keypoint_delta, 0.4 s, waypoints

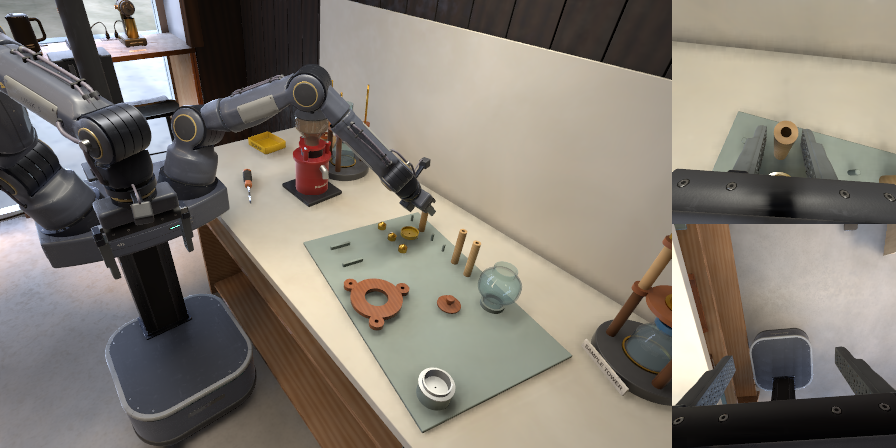R -292 463 511, 0 100 0, -80 0 -60, 110. L 304 686 1012, 56 72 41, 60 0 -80, 37. Base. Camera 781, 2 60 80, 100 -4 0

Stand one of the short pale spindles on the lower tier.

R500500500 L500498500478500530522500470 B500500500
